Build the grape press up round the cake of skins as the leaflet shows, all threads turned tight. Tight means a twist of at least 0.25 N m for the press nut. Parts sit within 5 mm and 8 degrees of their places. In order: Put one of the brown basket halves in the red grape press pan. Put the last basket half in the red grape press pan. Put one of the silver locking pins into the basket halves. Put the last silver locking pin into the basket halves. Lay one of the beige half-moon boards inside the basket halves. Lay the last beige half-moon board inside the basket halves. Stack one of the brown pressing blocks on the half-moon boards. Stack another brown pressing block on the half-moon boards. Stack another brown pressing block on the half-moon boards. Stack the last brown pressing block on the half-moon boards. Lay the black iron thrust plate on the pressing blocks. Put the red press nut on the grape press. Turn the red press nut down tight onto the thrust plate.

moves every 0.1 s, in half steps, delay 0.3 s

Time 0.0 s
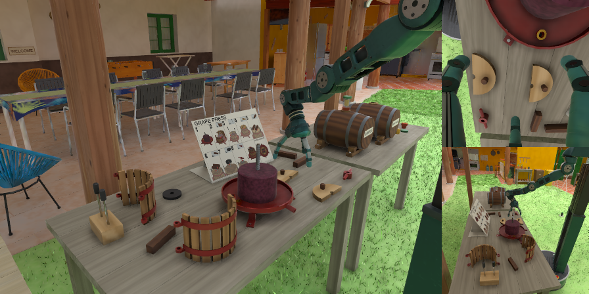C520 R574614535500600500464500593148t500416653i573542653m427542653e588531494

hold
R501500508504500501500t500506500i495497500m505497500
R501500518511500502500t500512500i490494500m510494500
R503496532517500503500t500511500i490494500m510494500
R507490541523502502500t500508500i491495500m509495500
R514484550529502502500t500506500i491495500m509495500
R521476555533502501500t500505500i491495500m509495500
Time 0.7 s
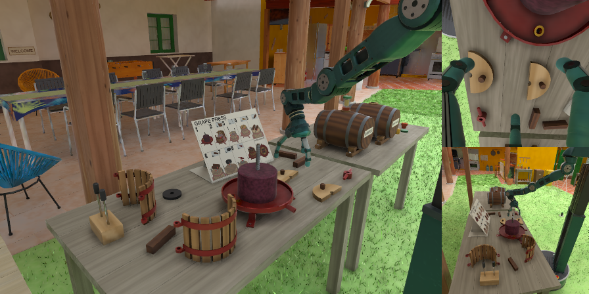C520 R574614538499600505464495593133t500425653i565537653m435537653e589532494

R532464560535504501500t500506500i491495500m509495500
R544456558536504500500t500507500i491495500m509495500
R555450552536506498500t500508500i490494500m510494500
R564446547534508495500t500508500i490494500m510494500
